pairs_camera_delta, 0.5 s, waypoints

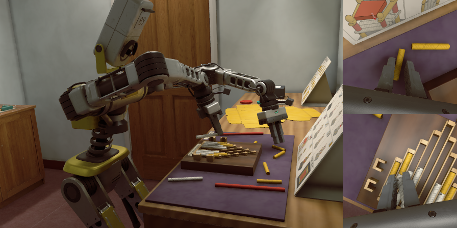R 178 65 1225, 40 88 27, 25 18 -95, 11. L 412 101 1248, 24 97 -7, -85 17 -50, 17. Base. Camera 457, -6 -97 -23

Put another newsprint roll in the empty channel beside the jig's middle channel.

R: position x=+5 y=+26 z=-52 rotation rx=+3.8 ry=+32.4 rz=+7.3 grip=-2 | L: position x=+0 y=+0 z=+0 | base forward=+0 left=+0 turn_left=+0.0
